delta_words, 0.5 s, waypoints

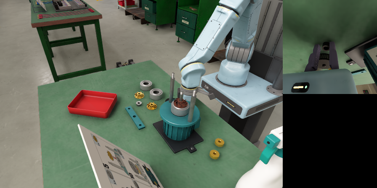R 180 528 627, 1 100 0, -8 0 -100, 24. Camera 1364, -1 58 81, 100 2 0

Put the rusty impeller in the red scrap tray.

R left 6 up 128 near 47 cw 20 open 28
